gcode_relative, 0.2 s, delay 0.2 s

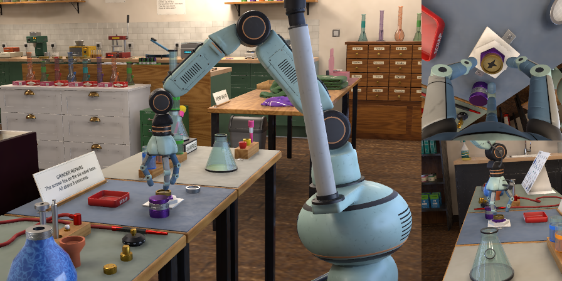R 392 263 68, 0 1 -100, -95 -32 0, 60, tips 0 -38 147, 33 19 146, -33 19 147. Base. Camera -682 1743 539, 51 -84 -18, -86 -52 -1

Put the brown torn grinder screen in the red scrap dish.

G91 G1 X0.0 Y0.0 Z-9.4 A0.0 B0.0 C0.0 S52.1
M100 (thumb) 0.0 1.9 -1.0
M100 (index) -2.9 -1.9 -1.0
M100 (middle) 3.0 -1.7 -1.0
